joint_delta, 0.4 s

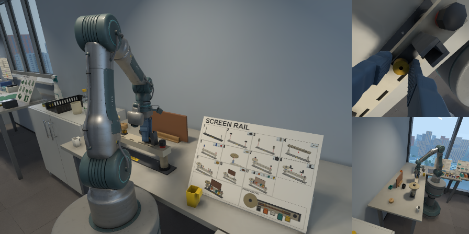R joints -42 8 124 1 57 -91, 300 243 140, -12 -9 -99, -73 -66 15, 32. Torso joints 63. Base. Camera -145 -645 588, 54 77 -34, 80 -59 -7

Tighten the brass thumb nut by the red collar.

R459499504389489060500 B500500500
